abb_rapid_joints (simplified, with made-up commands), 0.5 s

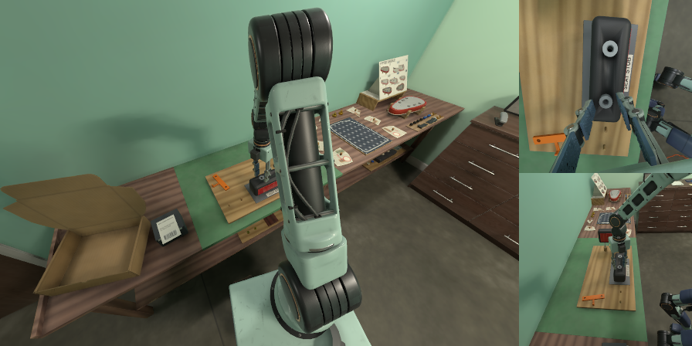R joints -4 30 -11 108 8 42 45, 497 -37 117, 0 0 -100, -83 -56 0, 43. Torso joints 245. Base. Camera -4 114 698, 65 -18 -74, -27 -96 0
MoveAbsJ [-4.3,30.2,-10.9,108.1,7.9,42.4,45.0], v10, fine, tool0;
g_MoveTo 43.2;
Set_torso [244.8];
Set_base [0.0,0.0,0.0];

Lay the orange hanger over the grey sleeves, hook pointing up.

MoveAbsJ [-4.4,28.9,-11.0,107.8,7.6,43.9,44.8], v20, fine, tool0;
g_MoveTo 47.2;
Set_base [-0.1,0.0,0.0];
